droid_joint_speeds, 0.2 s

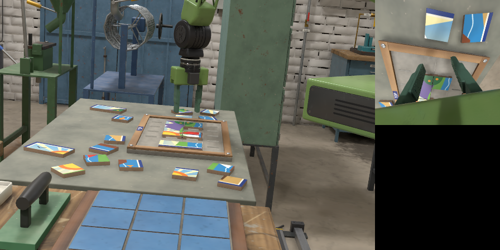R joints 2 57 107 0 17 15, 833 -32 34, -1 0 -100, -30 -95 0, 60. Torso joints 816. Base. Camera -442 1034 391, 74 -63 -24, -63 -77 8

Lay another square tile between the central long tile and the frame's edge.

[0.13, 0.17, -0.50, 0.03, 0.36, 1.11, 0.42, 0.000, 0.000, 0.000, 0.00]
